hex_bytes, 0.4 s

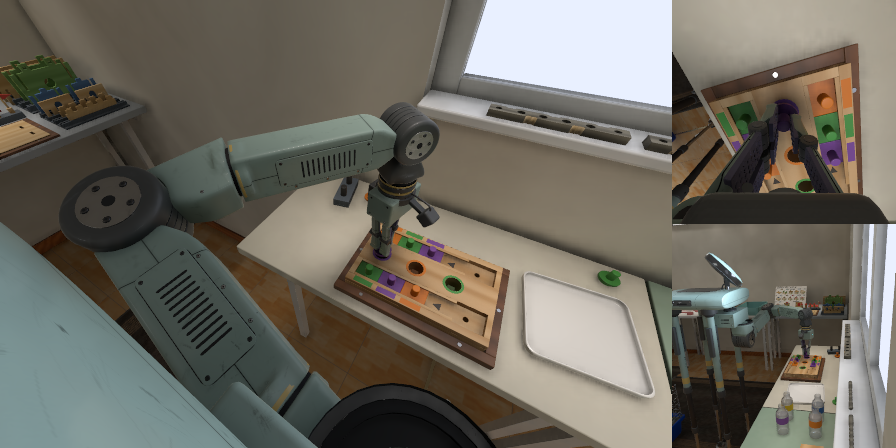R 102 438 359, 0 100 0, 72 0 69, 14. Base. Camera 514, 0 73 68, 100 0 0

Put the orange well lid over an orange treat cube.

7FA80184C800800800EED800800800
